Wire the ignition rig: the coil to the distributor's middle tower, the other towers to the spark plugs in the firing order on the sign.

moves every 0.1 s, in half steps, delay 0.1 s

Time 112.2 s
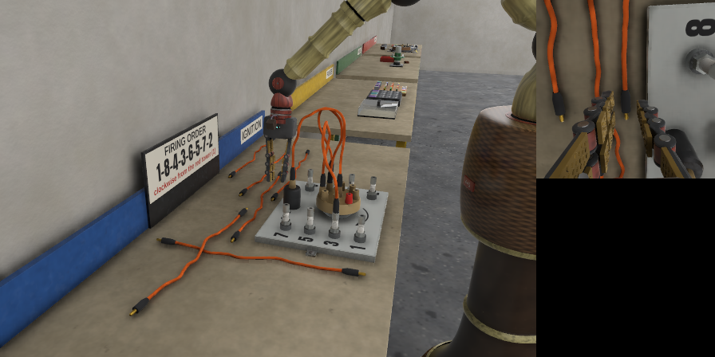C522 R511628573495599487595501468027e593492562

R500544492500502500500
R498546492
R500536492
R503524493
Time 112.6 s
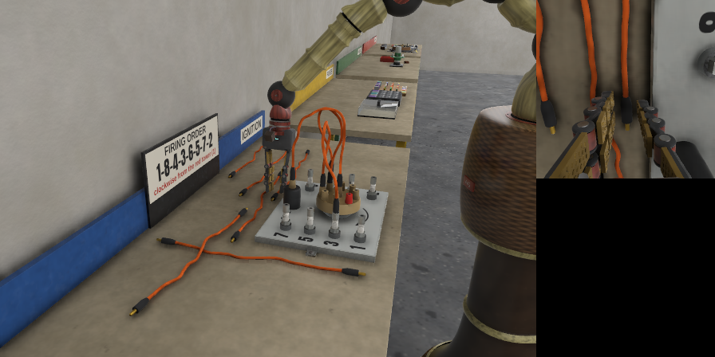C522 R510637572496599487594500467027e590498561

R501508496
hold
hold
hold
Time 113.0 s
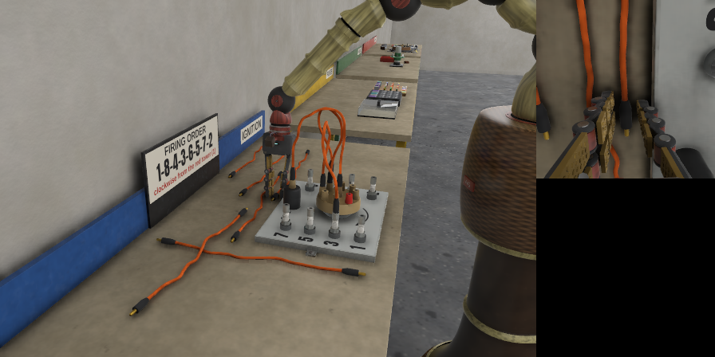C522 R510640571495599487594500467027e590501561

R502496500500500500473
hold
hold
hold
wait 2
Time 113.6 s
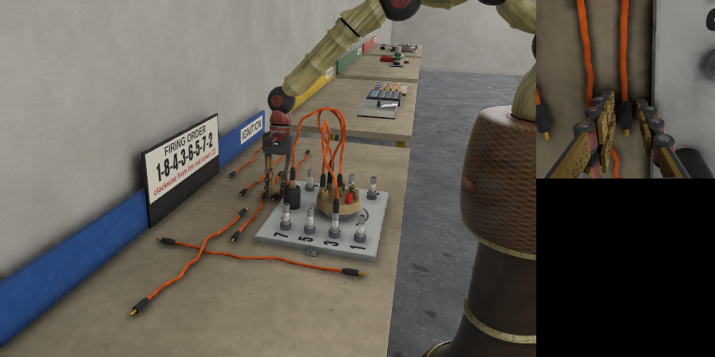C522 R510640571495599487594500467023e590501561

hold
hold
hold
hold
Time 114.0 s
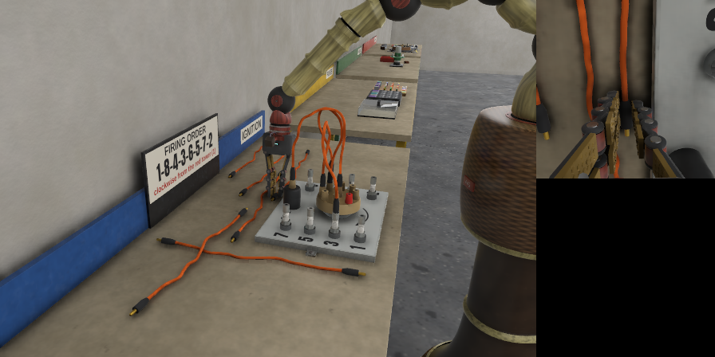C522 R510640571495599487594500467014e590501561

hold
hold
hold
hold
